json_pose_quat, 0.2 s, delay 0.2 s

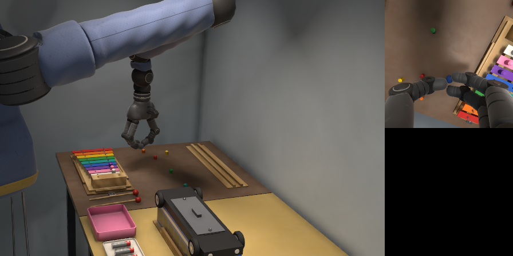R 707 7 77, 1 0 -100, -99 15 -1, 1, tips 0 -14 158, 15 14 160, -15 6 159. Base. Camera -525 -1239 719, 74 60 -31, 65 -76 6
{"arm": {"position": [0.707, 0.007, 0.077], "rotation": [0.002, -0.653, 0.757, -0.003], "gripper": 0.001, "thumb": [0.000, -0.014, 0.158], "index": [0.015, 0.014, 0.160], "middle": [-0.015, 0.006, 0.159]}, "base": [0.000, 0.000, 0.000]}

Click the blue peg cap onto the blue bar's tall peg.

{"arm": {"position": [0.606, 0.038, 0.075], "rotation": [-0.002, -0.653, 0.757, 0.001], "thumb": [0.000, -0.012, 0.157], "index": [0.015, 0.011, 0.158], "middle": [-0.015, 0.005, 0.158]}}
